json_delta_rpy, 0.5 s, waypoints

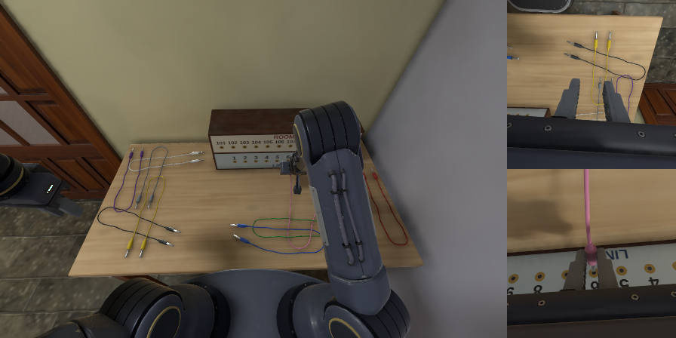R 576 -156 77, 50 2 -87, -3 100 0, 13. L 240 390 383, 10 -1 -99, 4 100 0, 29. Base. Head 0 52. Camera 47 1 773, 61 0 -79, 0 -100 0

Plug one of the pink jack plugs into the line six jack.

{"right": {"position": {"x": 8.2, "y": 0.0, "z": -7.4}, "rotation": {"roll": 0.1, "pitch": -0.1, "yaw": -0.1}, "grip": 0.00}, "left": {"position": {"x": -0.4, "y": 0.1, "z": -0.1}, "rotation": {"roll": -0.1, "pitch": 0.0, "yaw": -0.1}}, "base": {"forward": 0.1, "left": 0.0, "turn_left": 0.0}}
